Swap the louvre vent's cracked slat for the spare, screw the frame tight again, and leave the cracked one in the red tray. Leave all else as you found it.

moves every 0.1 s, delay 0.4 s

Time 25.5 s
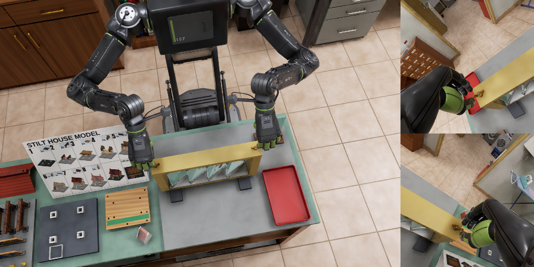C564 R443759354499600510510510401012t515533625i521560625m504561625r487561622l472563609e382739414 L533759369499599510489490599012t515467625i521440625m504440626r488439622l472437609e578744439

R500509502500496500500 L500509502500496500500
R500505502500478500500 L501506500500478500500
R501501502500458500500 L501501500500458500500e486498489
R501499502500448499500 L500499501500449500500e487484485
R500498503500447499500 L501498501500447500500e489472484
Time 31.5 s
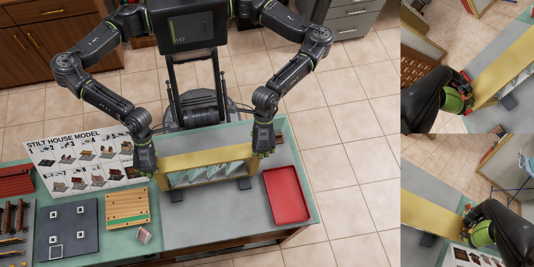C564 R444766353496599517520517404013t515533625i521562626m504560625r487561622l472563609e379706415 L532766368497598518482482597013t515467625i521439625m504438626r488439622l472437609e584716439

R500498505500452499500 L501499503500451500500m500503499r500504500l500503500
R499498504501450499500e516521487 L500499503501450501500t501494498i500503499m500502499r500505500l500505500e470489483
R499499504501447499500e524518484 L500499503501447501500t502489497i500506498m500503499e466472485
R498500504500445499500e531510482 L500498503501444500500t501487496i500507498m500504498e463471487
R498499503500446499500e536504482 L500498503500445500500t501488496m500505498r500501500e464478489
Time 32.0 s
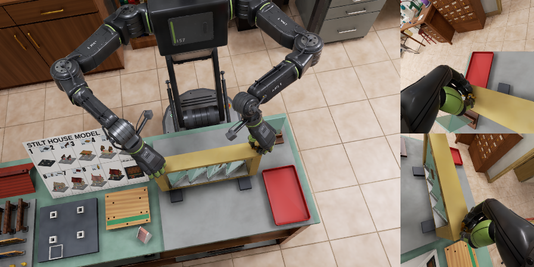C564 R443766353483598506589518457012t515533625i521561625m504560625r487561622l472563609e378714415 L533766368485599507411483543013t515467624i521439625m504439625r487440622l472438609e572715431

R499493502500479500500i500496499 L500492502499478500500t501493498m500505498
R501486501500525501500 L499485500500525501500t502498500i499501500m500503499r500501500l500501500e504482507
R501485500500550501500 L498485500501550501500t501502501i500499500r500501500e517483513
R501489501500555500500 L498489501500555500500t500511503i500495501m500497501r500495500l500495500e523489514
R501493500499554500500i500502501 L499494500500553500500l500494500e527499514
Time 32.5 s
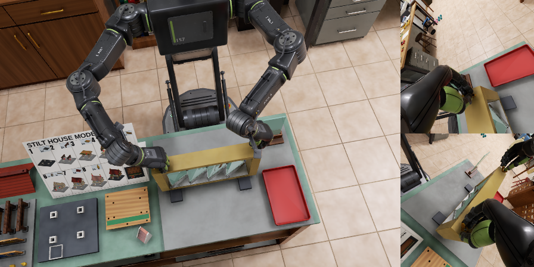C564 R443765354484599494592517536012t515533625i521559625m504560625r487561622l472563609e390719408 L533765368485599494408483463000t514455621i521445624m504441625r488444622l472442609e558702426

R502498499500551501500i500503501 L500498500500551500500i500496501
R503500498500550500500i500503501 L500501500500549500500t500503501
R502499498500550500500 L500500500500549500500
R500498499500550500500 L499499501500549500500e523507515
R500499500500551501500 L499498502499550500500
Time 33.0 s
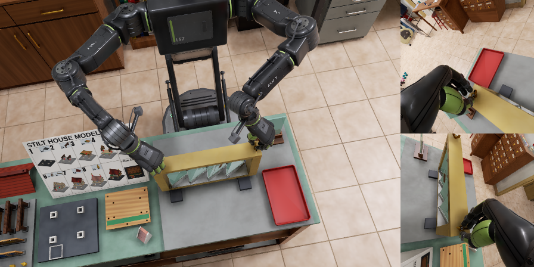C564 R443761354485598510582518445011t515533625i521558625m504560625r487561622l472563609e377713415 L532760368486598510418482555011t515466624i521440625m504440625r487440622l472438609e571697433

R499499500500552501500e518487491 L499498503499552500500
R499498500500552501500 L499499502500552501500
R499498500500551501500 L500500502500550501500
R498499500500550501500e528493487 L500500502500549500500e504515499
R498500501500550501500e530491488 L499499502500549500500
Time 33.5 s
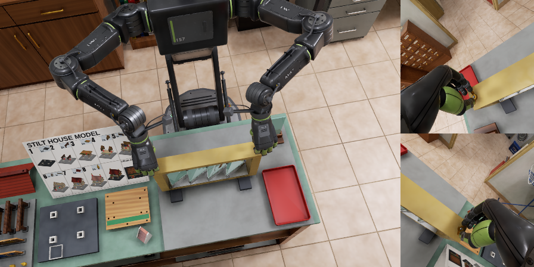C564 R443761353499598518502518402012t515533625i521560626m504560625r487561622l472563609e380707414 L532760368501598517497483598012t515467624i521440625m504439625r487439622l472437609e583702441

R498499501500550500500 L498498503500549500500e493529488
R497500502501552500500 L499501504500552500500e486539482
R497502503501556501500e534502489 L501504504500556500500e478529479
R499508503501552501500e533501491 L501508504500555500500e474515479
R499514503500542501500e527502493 L500513504500548500500e474509481
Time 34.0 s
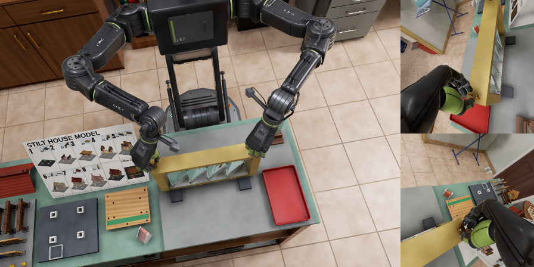C564 R443761352514599510421517441012t515533625i521560626m504560625r487561622l472563609e394703408 L532760369514598511578482560012t515467624i521440625m504439625r487439622l472437609e585713440

R500511502500510500500e510502497 L500511502499515499500
R501504501500471499500e491497502 L500505500499473499500
R502499502500450499500e478494507 L501500501500450500500
R502498502500446499500 L500498501500445500500
R502499501499447499500 L499498499499446500500
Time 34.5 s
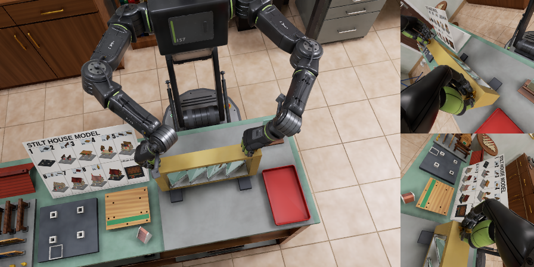C564 R443766352517598499402517509012t515533625i521560626m504560625r487561622l472563609e406703405 L532765369517599498598483488012t515467624i521440625m504439625r487439622l472437609e576722432

R502499500499449499500 L499498498499448501500m500502500
R503500500500451499500i500498499 L501499498499449501500e506488506
R503500501500451499500 L502499499500450500500m500503499
R503499503500450499500i500498499 L502499500500450500500m500503499e495485496
R503499504499450499500 L502499500500449501500
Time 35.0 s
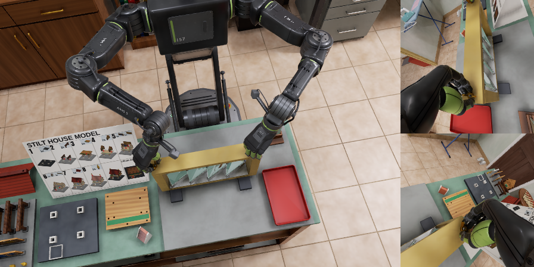C564 R443766353511598514437517424013t515533625i521562626m504560625r487561622l472563609e391702410 L532766369512598513565482574014t515467624i521439625m504437626r487439622l472437609e586720441

R503499504499449499500i500497500 L502499501500448501500m500504499e485487488
R502499504500450499500e488512506 L502499502500449500500
R501498504500452500500e495509502 L501498502500451500500
R501498504500453500500i500497499 L501499502500452500500
R500499504500452499500 L502500502500452500500
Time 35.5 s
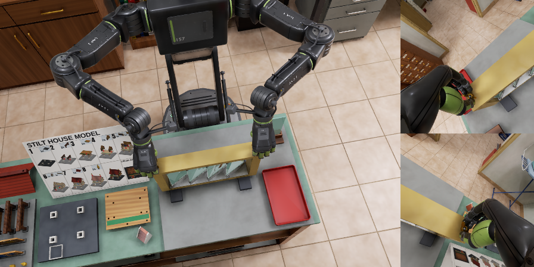C564 R444766353495598517525517405013t515533625i521562626m504560625r487561622l472563609e378707415 L532766368496598517477482596013t515467624i521439625m504439626r487439622l472437609e583712439

R500499504499451499500i501496499e508525492 L501499503500451500500
R499498504499450499500i501496499e517524487 L500499504501449501500m500504498e471496483
R498499504500447500500e525515484 L500499504501447501500e467484485
R498499503500445500500e533507482 L500499503500445500500e464478487
R498498503500449499500i499496498 L499498503500449500500e465480490
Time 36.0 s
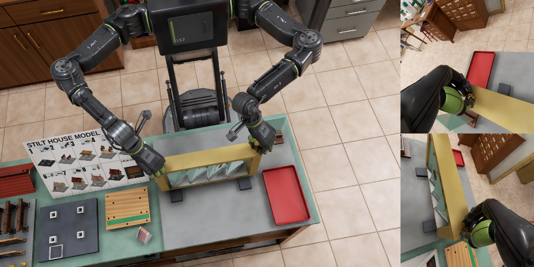C564 R444766353484598506590517460012t515533625i521561626m504560625r487561622l472563609e378715414 L533766368485599507410483539013t515467624i521439625m504439626r487439622l472437609e571711430

R499492502500487500500 L498490501500487501500e484480499
R500486501500532501500 L497484500500531501500e507482508
R500485500499553501500 L498485501500552500500e520485513
R500490500499555501500i500499500 L498490501500555500500m501500500
R502494499500553501500i500502501 L499495500500553500500m500498501
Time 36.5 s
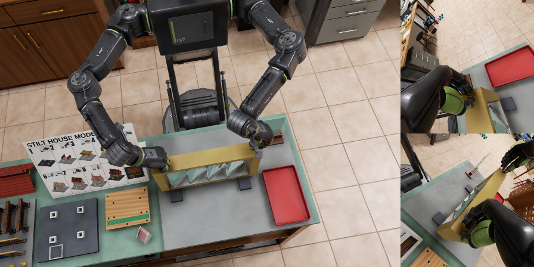C564 R443765354484599494593517534011t515533625i521559625m504560625r487561622l472563609e389719408 L533765368484599495408483466013t515467624i521439625m504440625r487439622l472437609e558701426

R503498498500551500500i500503502 L500499499500550500500m500497501
R503499498499550500500i500503501e494485506 L501500499500549500500
R501499499499549501500 L500499500500549500500
R500498500500550501500 L499498502499549501500
R500498500500551500500 L499499503499550501500e522511514
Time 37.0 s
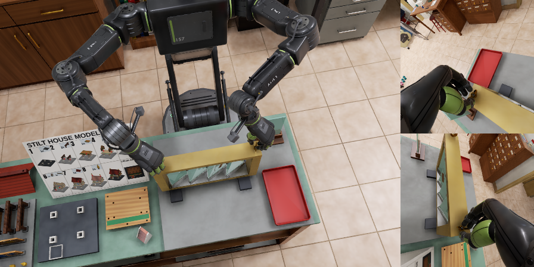C564 R443761354485598511579518442011t515533625i521559625m504560625r487561622l472563609e377713415 L532760368487598511420483558012t515467624i521439625m504441625r487439622l472437609e571696434

R499499499500553500500 L499500502500552500500
R499499499500553501500 L499499501500552500500
R498500500500551501500e526492487 L500500502500550500500
R498499500500542501500 L500500502499542500500
R499498501500522501500 L500499502499522500500
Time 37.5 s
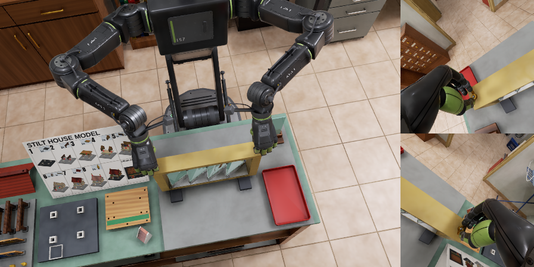C564 R443761353500598518498518402012t515533625i521560625m504560625r487561622l472563609e381706414 L532760368501598518501482598012t515467624i521439625m504440625r487439622l472437609e583702442

R500499502500506500500 L499499502500506500500
L499498502
R499499502500500500500
L500499501500500500500
hold
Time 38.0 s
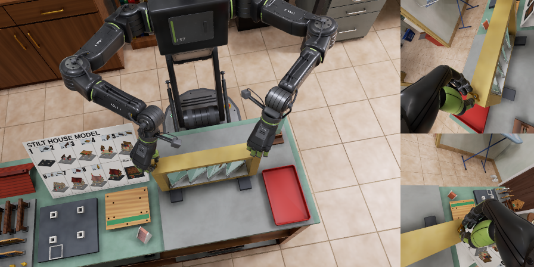C564 R443761352509599514444517419012t515533625i521560625m504560625r487561622l472563609e389704410 L532760368510598514555483582012t515467624i521439625m504440625r487439622l472437609e586707443

hold
hold
L499499502
R500497502 L499498503
L499498503
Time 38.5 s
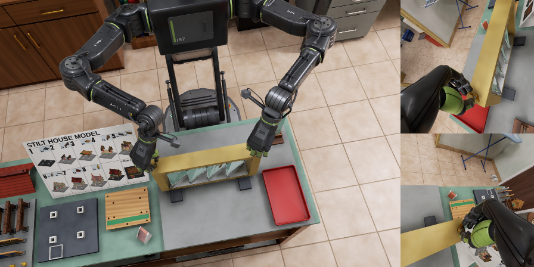C564 R443761352509599514444517419012t515533625i521560625m504560625r487561622l472563609e389704410 L532760368510598514555483582012t515467624i521439625m504440625r487439622l472437609e586708443

hold
hold
R498499501500521500500 L500499501500521500500
R497499501500541500500e525499490 L499499502500541500500e494529488
R499500501500550501500 L500501503500550500500e487536483
R499501502501554501500e533501489 L502503504500554499500
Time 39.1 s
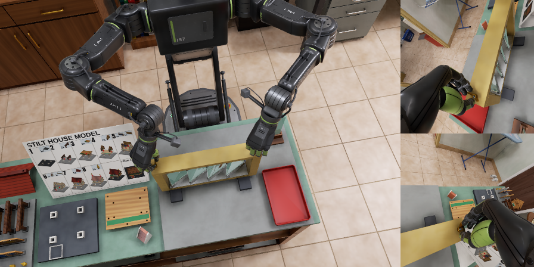C564 R443760353509599514444517419012t515533625i521560625m504560625r487561622l472563609e389704410 L532760369510598514555483582012t515467624i521439625m504440625r487439622l472437609e586707443

R498506504501551501500e532497491 L500506504500553500500
R498512503500544501500e528497494 L499512503500549500500
R499513502499518500500e513501497 L500514503500523500500
R501506501500479500500e494499502 L500506501500481500500
R502500501500453500500e481494506 L501499500500453499500
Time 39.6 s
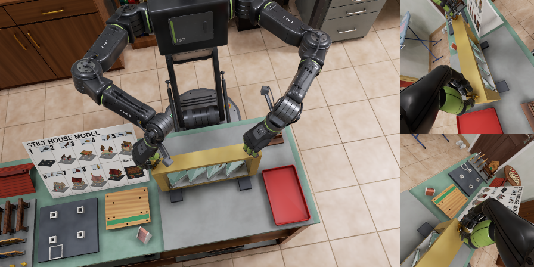C564 R443761352517598504403518484012t515533625i521561625m504560625r487561622l472563609e403703405 L532761369517598502597483517012t515467624i521439625m504440625r487439622l472437609e579719435

R502498502499447499500 L500497500499446500500e522499518
R501498501500448499500 L500498500499447500500
R501499500500450499500 L500499499499449500500
R503499500500451499500i500497500 L500499498499450500500
R504500501500451499500i500496499 L501499499500450501500m500504499
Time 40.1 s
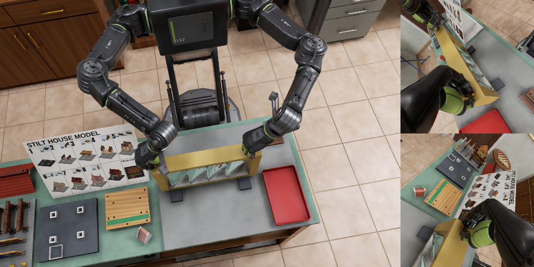C564 R443765352516599506407517467012t515533625i521561625m504560625r487561622l472563609e399701407 L532765369517598506594482529013t515467624i521439625m504439625r487439622l472437609e583720438

R504499503500451499500e475506511 L502499500500450501500e497484498
R503499504500450499500e477506511 L502499500500449500500m500504499
R502499504499449499500i500497499e481509509 L501498501500448500500
R502499504499449499500i501496499e485512507 L502499502500449500500m500504499
R502498504500451499500e491514503 L502499502500451500500m500505498
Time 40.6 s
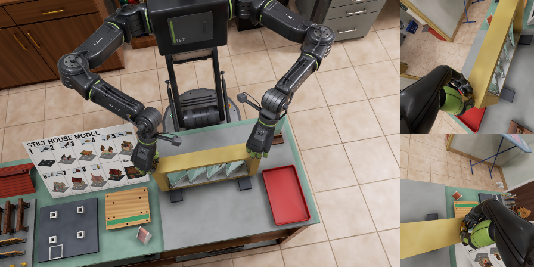C564 R443765353504598517472518406013t515533625i521561626m504560625r487561622l472563609e384704413 L532765369505598517530482594014t515468624i521439625m504438626r487439622l472437609e586715442

R501498505500453499500e497514499 L502499502500451500500
R501499505500453499500i500496499 L501499503500452500500
R500498504500452499500e509522491 L501499503500452500500
R500498504500450500500i499496499e516525487 L501499503500450501500m499505498e472500483
R498499504500448500500e523518485 L500500504501447501500e468490484
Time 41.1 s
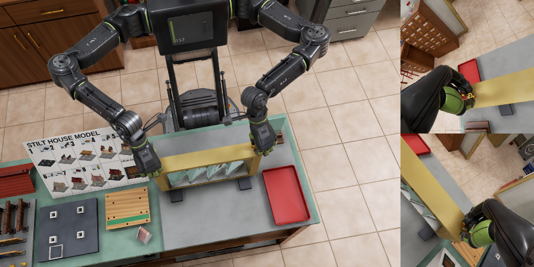C564 R444765353489598513560517422012t515533625i522561626m504560625r487561622l472563609e377709416 L532765368490598514441483579013t515467624i521439625m504438626r487439622l472437609e577710435

R498499503500446499500e530509483 L500499504501445501500e465480486
R498499503500444499500 L499498504500444500500e464479489
R499494502500473500500 L499492503500474500500e478482495
R500487501500520501500 L498485501500521500500m501503499e502484505
R499485501499549501500i500497499 L498484500500548500500m501503499e517485512
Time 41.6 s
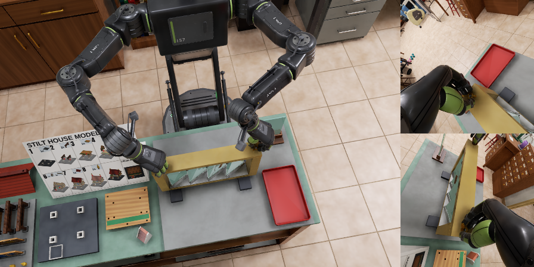C564 R443765354482598499598518502012t515533625i521560626m504560625r487561622l472563609e385718410 L533766368483598500402483497012t515467624i521439625m503441625r487439622l472437609e563706427

R500489502499555501500 L498489501500554500500m501501500e522489514
R502494500500554500500i500502500 L500495500500554500500m500497501e526499514
R503497498500552500500i500503501 L501498499500551500500
R503499498500550501500 L501500499500549500500m500497501
R502499498500549501500 L500499500499549500500
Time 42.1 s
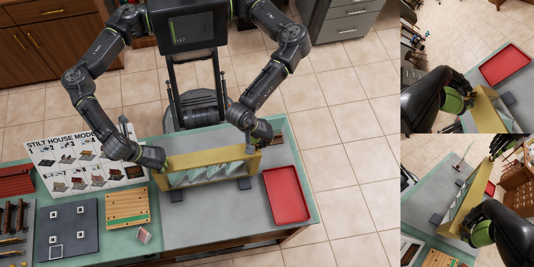C564 R443761354482598501598518492010t515533625i521557625m504560625r487561622l472563609e381715413 L532761368483598502402483507011t515467624i521439625m504443624r487439622l472437609e564696430

R500499499499549500500 L499499502499549500500e524507515
R499498500499551500500 L498499502500550500500
R499498500500553501500e516488492 L498499502500552500500
R499500499501553501500 L499499502500552500500
R499499499500551501500e525490488 L500499502500551500500
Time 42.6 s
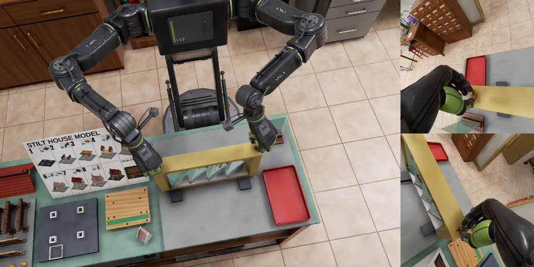C564 R443760353490598515550518415012t515533625i521560625m504560625r487561622l472563609e377709416 L532760368492598515450483585012t515467624i521439625m504440625r487439622l472437609e579699439

R498499500500550501500 L500499502500549501500
R498498501500550501500 L500499502500549500500
R498499502500549501500e530498487 L499499503499549500500e493527490
R498500502501551501500 L499500504500551500500e488532485
R498501503501554500500e533500489 L501503504500554500500e480525480
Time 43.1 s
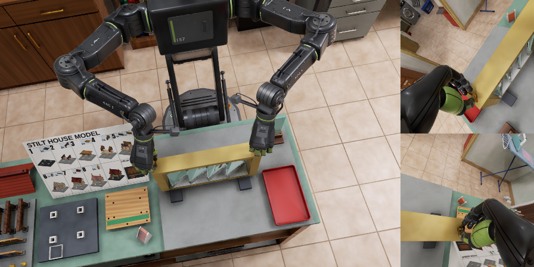C564 R443760352507599516458517411012t515533625i521560625m504560625r487561622l472563609e388704411 L532760369508598516541482589013t515467624i521439625m504440625r487439622l472437609e586707443

R498507504501551500500e531496492 L500507504500553500500
R498513503500544501500e528499493 L500513503500549499500
R500512502500518501500e515501497 L500513502500523499500
R501506501500478500500e494498502 L500506501500481500500
R502500501500453499500e480494506 L501499501499453500500
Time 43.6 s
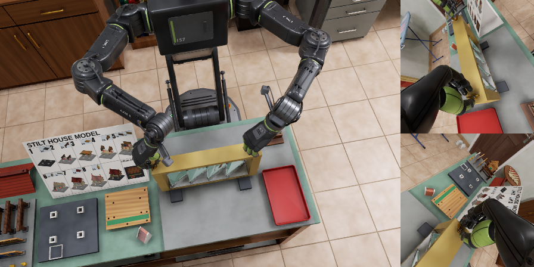C564 R443761352518598503403518484012t515533625i521560625m504560625r487561622l472563609e403703406 L532761369517599503597483517013t515467624i521439625m504440625r487439622l472437609e579719435

R502498502500447499500 L501497501499446500500
R502498502499449499500 L499498500499448500500
R502499500499450499500 L499499499500449500500
R503500500500450499500 L500499498500450501500m500502499
R503500501500451499500i500496499 L501499498499450501500e502488503
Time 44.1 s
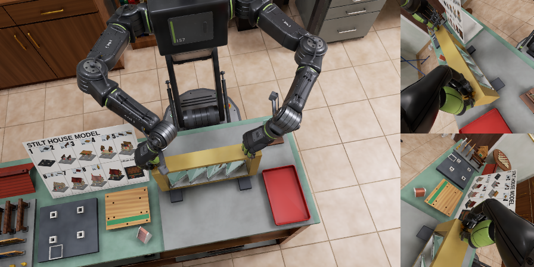C564 R443765352516598507407517467012t515533625i521561626m504560625r487561622l472563609e399701407 L532765370517598505594482530013t515467624i521439625m504440625r487439622l472437609e583720439

R503499503500451499500 L502499500499450500500m500503499e496482498
R503499504500450499500i501496499 L502499501500449500500
R503499504500449499500e482510509 L502499501500448501500e485488487
R502499504500450499500e487510506 L502499501500449501500
R502498504500452499500e492512503 L502499502500451500500m500504499
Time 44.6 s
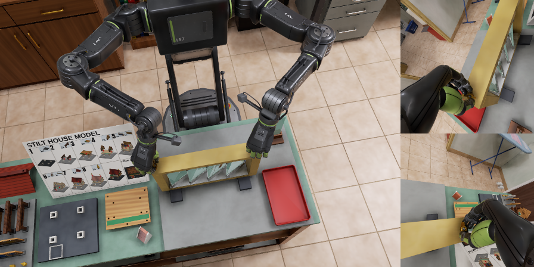C564 R443765353504598517472517405013t515533625i521562626m504560625r487561622l472563609e383703413 L531765369506598517530482594014t515468624i521439625m504438625r487439622l472437609e586713442

R501498504500452499500i500496499e497515499 L502499502500451500500
R501498504500452499500i499496498e502517496 L501499503500452500500
R500498504500452499500e508525492 L501499503500452501500m499504499
R500499504500451500500e516532487 L501500503500450501500
R498499504499448500500i500496499e523522485 L500500504501447500500e469495484
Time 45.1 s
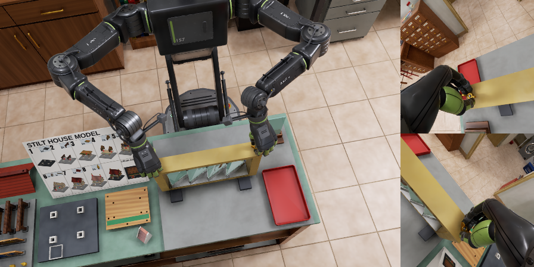C564 R444765353489598514560518422012t515533625i522561626m504560625r487561622l472563609e377710416 L532765368490598514441483579013t515467624i521439625m504439626r487439622l472437609e577708435

R498499504499445499500e530509483 L500499504501445500500e465484486
R498499503500444499500e537503482 L500499504500445501500e465480489
R499494502500474500500 L499492502499474501500m501502499e478479496
R500487501500521501500 L498485500500520500500e500480506
R499485501500549501500 L498484501500548500500m501503498e516484512
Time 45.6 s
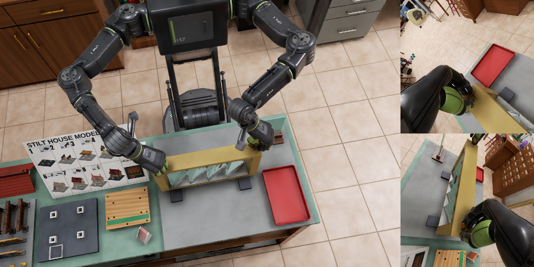C564 R443765354483598499598518502012t515533625i521561625m504560625r487561622l472563609e385720410 L533766368483599500402483497012t515467624i521439625m503440625r487439622l472437609e562705427

R500488501500555501500 L499489501500555500500m500502499e523489514
R502494500500554501500i500502501 L500495500500554500500m500498500e527499514
R503497498499552500500i500503501 L500497498499552500500m500497501
R503500498499552500500 L500500499500551500500
R502499499500552500500 L500499501500551500500
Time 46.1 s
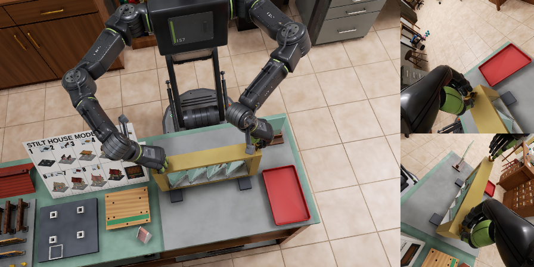C564 R442761354482598502598518491010t515533625i521557624m504560625r487561622l472563609e381717413 L532761369482598502402482507011t515467624i521439625m504442624r487439622l472437609e564695430

R500498500500552500500 L499499502499551500500e525508516
R499498500500552501500 L499499502499552500500
R499498499500553501500 L499498502500553500500
R500499499500540501500 L500499501500539500500
R500500500500518500500 L501499500499517500500
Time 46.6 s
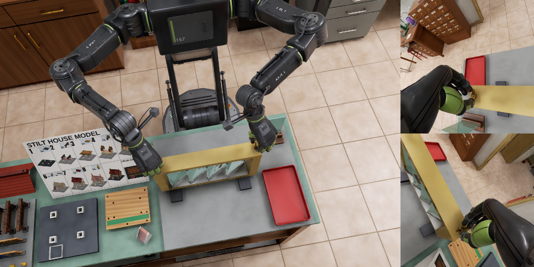C564 R443760353490598514555517419012t515533625i521560625m504560625r487561622l472563609e376713416 L532760368490598515444482581013t515467624i521439625m504440625r487439622l472437609e576697437

R500499501500504500500e503496499 L499499501
hold
L499499502500500501500
hold
L501499501500500500500
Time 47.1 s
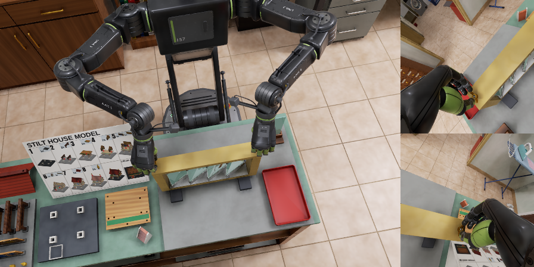C564 R444760352502599517485517403012t515533625i521560625m504560625r487561622l472563609e382709413 L532760368503598517514483597013t515467624i521439625m504440625r487439622l472437609e584703442

hold
R499500501500505500500 L500499502500505500500
R498499501500523500500 L499499502500522500500e502504501
R498499501500540500500 L499500503500540500500
R499498501500548501500 L500500502500548499500
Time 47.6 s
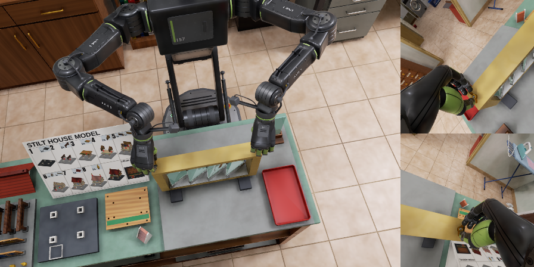C564 R444760353502599517485517403012t515533625i521560625m504560625r487561622l472563609e382708413 L532760369503599517514483597013t515467624i521439625m504440625r487439622l472437609e585703443

R499499501501549501500e531497487 L501499502500549500500e496531488
R499499501500550501500 L500500503500550500500e489539483
R498501502500553501500e534491490 L501502504500553500500
R498505504501553501500e536485492 L500504504500554499500
R497509503500546501500e531491493 L499510504499550500500
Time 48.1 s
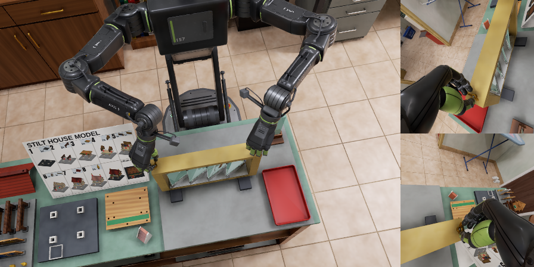C564 R443760353512598513432518429012t515533625i521560625m504560625r487561622l472563609e392707408 L532760369513598513567482572013t515467624i521439625m504440625r487439622l472437609e585711441

R499513502500528501500e521496497 L499515503500534500500
R501508501500491500500e503494501 L501509501500494500500
R502501500500459499500e485490506 L501501500500459499500
R501499502500447499500 L501497501499447500500
R502498502499447499500 L499497501499447500500
